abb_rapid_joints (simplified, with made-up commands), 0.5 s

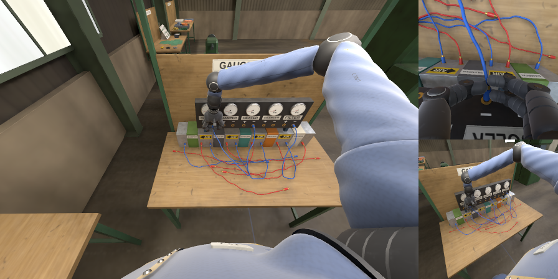R joints 99 30 -114 100 -66 -6 76, 821 -135 233, 18 -1 -98, 12 99 1, 0, tips 0 -13 160, 15 7 159, -15 13 161. Torso joints 918. Base. Camera 136 -17 883, 67 -9 -73, -14 -99 0
MoveAbsJ [99.1,29.7,-114.3,99.5,-66.2,-5.7,76.1], v10, fine, tool0;
g_MoveTo 0.5;
Set_thumb [0.0,-12.9,159.8];
Set_index [15.2,7.1,158.8];
Set_middle [-15.2,13.1,160.8];
Set_torso [917.5];
Set_base [0.0,0.0,0.0];

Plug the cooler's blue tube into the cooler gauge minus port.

MoveAbsJ [98.8,29.4,-114.3,97.4,-65.9,-5.1,74.6], v20, fine, tool0;
g_MoveTo 0.0;
Set_thumb [0.0,8.5,143.8];
Set_index [15.2,-5.9,150.1];
Set_middle [-15.2,-6.9,149.1];
Set_base [0.1,0.0,0.0];
